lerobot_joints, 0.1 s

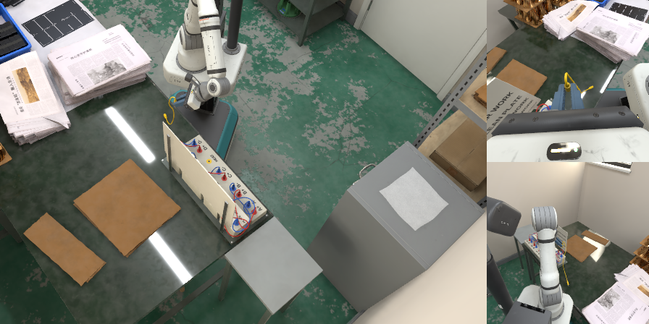R joints -30 12 119 -41 78 135, 440 54 317, 5 -71 -70, -100 -8 1, 11. Torso joints 480. Base. Camera 1522 448 1888, -50 -4 -87, -26 96 10
{"j1.pos": -30.0, "j2.pos": 11.9, "j3.pos": 118.6, "j4.pos": -41.3, "j5.pos": 77.6, "j6.pos": 135.0, "grip.pos": 10, "t1.pos": 480.3, "forward.pos": 0.0, "left.pos": 0.0, "turn_left.pos": 0.0}

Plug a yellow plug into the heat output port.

{"j1.pos": -36.1, "j2.pos": 15.8, "j3.pos": 119.9, "j4.pos": -45.3, "j5.pos": 70.1, "j6.pos": 134.9, "grip.pos": 0, "t1.pos": 480.3, "forward.pos": -0.2, "left.pos": 0.0, "turn_left.pos": 0.0}
